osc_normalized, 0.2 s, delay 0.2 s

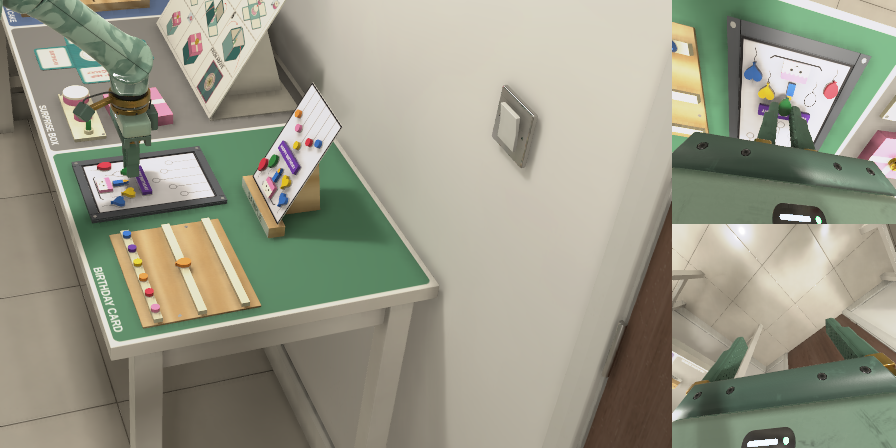R 537 -355 1045, 0 0 -100, 0 100 0, 110. L 211 654 868, 1 -1 -100, -50 87 -1, 17. Base. Camera 675 -858 1941, -5 80 -60, 99 14 10

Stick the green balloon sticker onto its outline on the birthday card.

[0.000, 0.000, 0.000, 0.000, 0.000, 0.000, -1.00, -0.034, 0.043, -0.010, 0.000, 0.000, 0.000, 0.78, 0.000, 0.000, 0.000]
